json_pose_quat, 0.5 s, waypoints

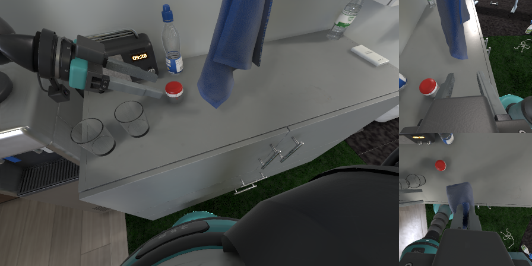R 410 -227 1321, 5 -2 -100, -5 -100 1, 7. L 363 -18 1065, 1 -82 -58, -100 -1 0, 42. Camera 75 -23 1299, 51 -18 -84, -33 -94 0
{"right": {"position": [0.410, -0.227, 1.321], "rotation": [0.007, 0.999, -0.023, 0.023], "gripper": 0.007}, "left": {"position": [0.363, -0.018, 1.065], "rotation": [0.324, 0.629, -0.626, 0.327], "gripper": 0.042}}

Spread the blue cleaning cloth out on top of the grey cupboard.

{"right": {"gripper": 0.006}}
